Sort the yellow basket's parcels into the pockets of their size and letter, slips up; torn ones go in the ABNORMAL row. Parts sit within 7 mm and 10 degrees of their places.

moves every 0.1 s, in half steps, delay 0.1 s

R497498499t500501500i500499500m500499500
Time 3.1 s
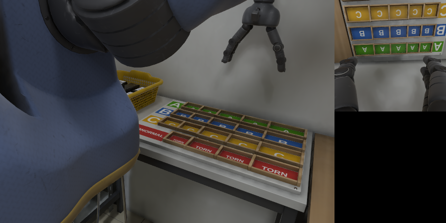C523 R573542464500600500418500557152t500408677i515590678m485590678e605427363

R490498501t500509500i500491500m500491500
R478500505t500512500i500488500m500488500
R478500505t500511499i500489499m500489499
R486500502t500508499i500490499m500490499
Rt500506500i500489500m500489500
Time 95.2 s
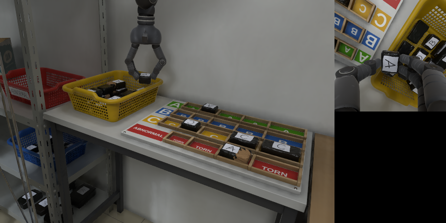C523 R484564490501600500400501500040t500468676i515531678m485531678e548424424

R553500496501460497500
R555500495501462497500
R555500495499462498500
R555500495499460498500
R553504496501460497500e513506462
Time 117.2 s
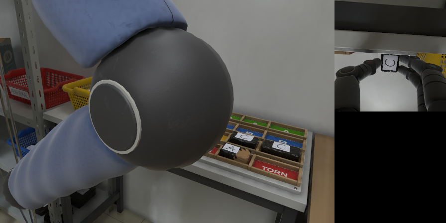C523 R480590433550501587413500550041t500467677i515531679m485531679e498519303

Rt500508497i500494498m500494498
R496486501t500507498e498492488
R496468501t500508499i500494499m500494499e497482471
R500454500493496504500e513456456
R502452499484488509500t500508498e538426448
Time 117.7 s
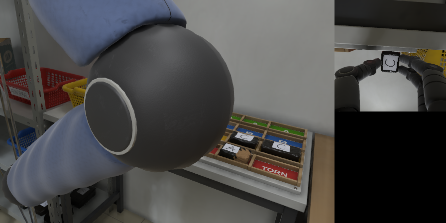C523 R480587433550501587413500550040t500468676i515530678m485530678e497518301

R507452502476482512500e564402457
R508456504473478513500
R510460505472476511500
R511468507471474509500
R513476508471472509500
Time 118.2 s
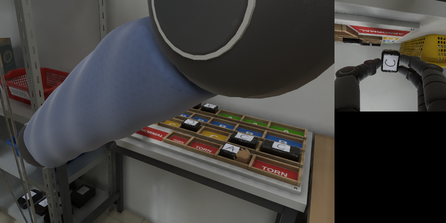C523 R482577434536523590407500537039t500468676i515531678m485531678e512495292

R516484510471472507500
R518486511472472505500
R518486511472470505500
R518488511472470505500
R518488511471470503500
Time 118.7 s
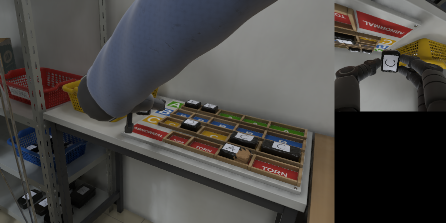C523 R485574437512547587401501514039t500468676i515531678m485531678e528468293

R516490512471470501500
R516488512470470499500
R516488512470472497500
R519488513470472497500
R517490514471472494500
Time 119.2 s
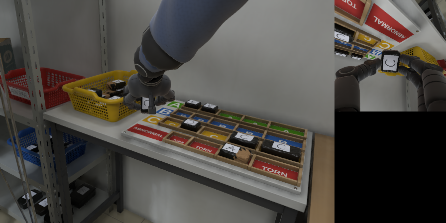C523 R489572439492567574401501488039t500468676i515531678m485531678e535450295

R519490513471470494500
R519492515470470493500
R520492517472472492500
R516494518474472489500
R518496517473470488500
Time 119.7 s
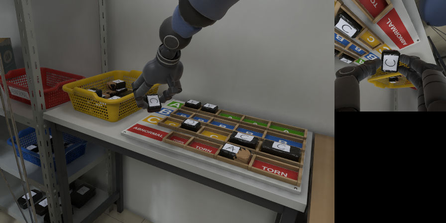C523 R494571442481583552407501464039t500468676i515531678m485531678e539452303

R519500519475470487500
R519500521475470487500e524540583
R521502521476470484500
R519502521478470482500
R519504521478470482500
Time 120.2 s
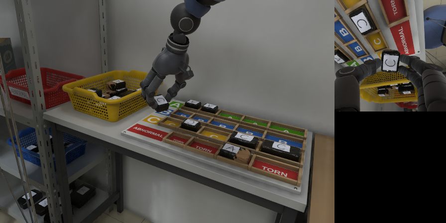C523 R499571446480594529420501440039t500468676i515531678m485531678e545462321

R517502522478472482500
R519504521479472481500e517522595
R517504520481470481500e517510595
R516508518483472480500e518496591
R514514517485474480500e516490585
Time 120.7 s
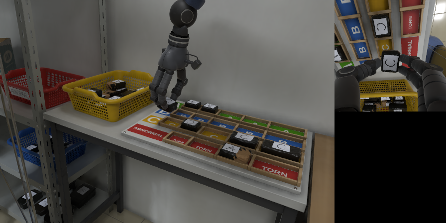C523 R505573450490599508439501421039t500468676i515531678m485531678e549469344

R511522513490480482500e513486569
R504528507494490489500e509486543
R501524502496496495500e507488523
hold
R496500501500500500500
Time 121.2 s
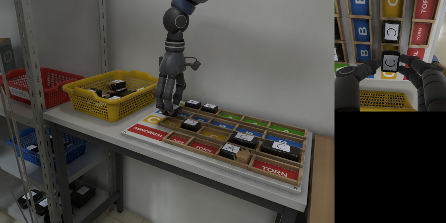C523 R508579452501600500451501413039t500468676i515531678m485531678e552466359

hold
hold
R498512501e503490503
R497526499e503488510
R497530499e502496506
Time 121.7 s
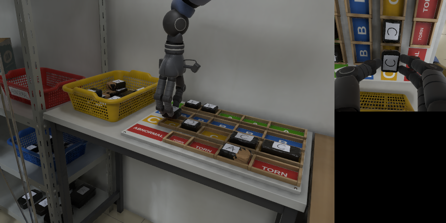C523 R508582453501600500451500413039t500468676i515531678m485531678e553465360

R497526499
R499522498
R497518499t500505499i500495499m500495499
R497512499t500502500i500498500m500498500
Rt500499500i500501500m500501500
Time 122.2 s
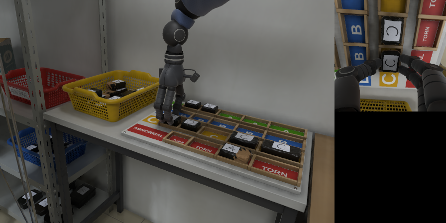C523 R508589453501600500451500413040t500468677i515531678m485531678e552466362

Rt500498500i500502500m500502500
Rt500497500i500504500m500504500
hold
hold
R496480501t500499500
R494460502t500504500i500495500m500495500
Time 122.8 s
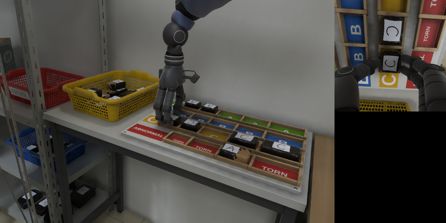C523 R508589453501600500451500413047t500465677i515535678m485535678e552467361

R485440507500492500500t500503499i500498499m500497499e510468505
R472432511502484499500t500506499i500496499m500495499e514448525
R455434523502474499500t500501500i500499500m500499500e518438549
R439446527502468499500t500503500i500497500m500498500e515436569
R432454530502462499500t500500501i500500501m500500501e510448572
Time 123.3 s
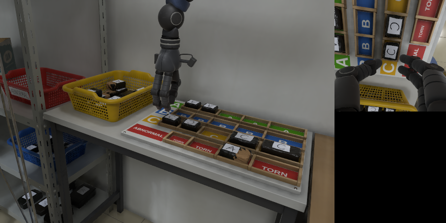C523 R503576455501600502460502408039t500469676i515531678m485530678e555457367

R434458529504462499500t500504500i500498500m500497500e503470558
R433466527506462500500t500499500i500499500m500499500e498492540
R435476527506464500500i500499500e497502537
R437486526509464501500m500501500e494508529
R435492527511464501500
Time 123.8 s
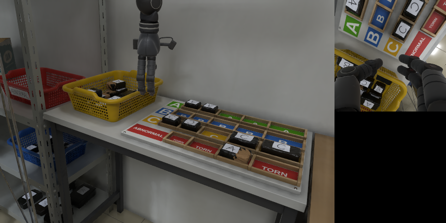C523 R486567463501600507492507401037t500470676i515529678m485529678e556450382

R437496526513466502500
R438498528513464502500
R439500527514464504500
R439500527514466504500e494532494
R439500526514466506500e492536488
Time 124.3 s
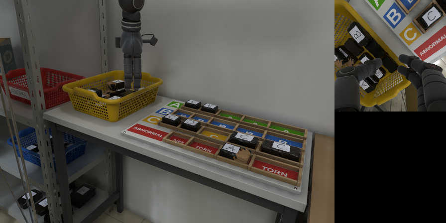C523 R471566470496599517525517405038t500469676i515529678m485530678e554455389

R439500526514466506500
R439500527513464507500
R438498528513464507500
R438498528513466508500
R439500527511466509500
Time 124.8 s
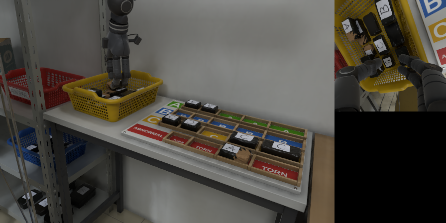C523 R455566478485596525552529420038t500469676i515529678m485530678e552462392

R441500527512464511500
R442500529510464512500e494514506
R447500525509468510500e493512511
R451498524507472508500e494512514
R463500516504480507500e495514506
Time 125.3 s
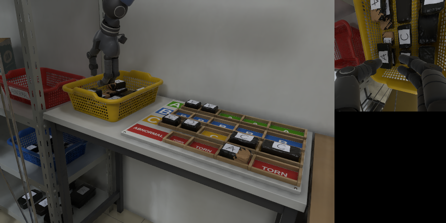C523 R440567485470592526571540442038t500469676i515529678m485530678e549467396

R474498510504488505500e498506501
R487498504503494503500
hold
hold
R497516499
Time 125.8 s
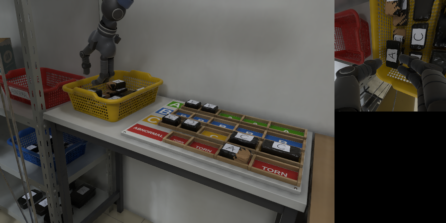C523 R434567488463590525575544451038t500469676i515529678m485530678e548469398

R497536499
R497554499
R497560497
R497552499500500500500
R497538497
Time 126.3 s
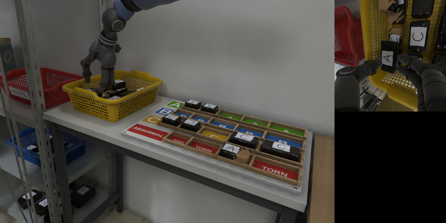C523 R434577488463590525575545451038t500469676i515529678m485530678e546475397

R497524499
R497518497
R505508496
R512502492
R515500489
